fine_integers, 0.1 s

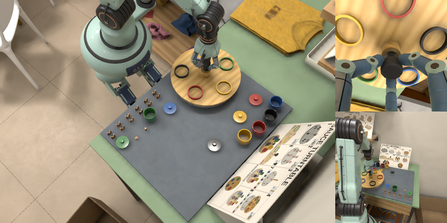R 351 96 146, 0 0 -100, -100 9 0, 27, tips 0 -21 146, 19 11 146, -19 11 146. Base. Camera 797 -463 1171, -36 27 -89, 71 70 -7
35135,9588,14639,21131,-23207,-51,2719,0,-2062,14564,1929,1081,14611,-1901,1117,14559,0,0,0

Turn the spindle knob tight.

35136,9592,14689,15569,-27261,-60,1233,0,-73,13517,-806,-486,12858,709,-366,12932,0,-5,0
